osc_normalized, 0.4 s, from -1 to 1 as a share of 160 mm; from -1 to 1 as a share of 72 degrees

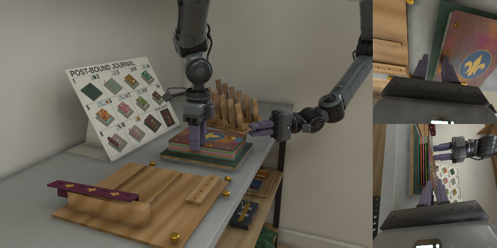R 306 -12 889, 77 64 -7, 1 10 99, 13. L 427 161 886, 0 0 -100, 0 -100 0, 36. Base. Camera 87 997 1220, 39 -87 -29, -91 -41 -1

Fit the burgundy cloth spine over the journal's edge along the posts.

[-0.024, -0.023, 0.000, 0.000, 0.000, 0.000, 0.72, 0.000, 0.000, 0.000, 0.000, 0.000, 0.000, 0.24, 0.000, 0.000, 0.000]
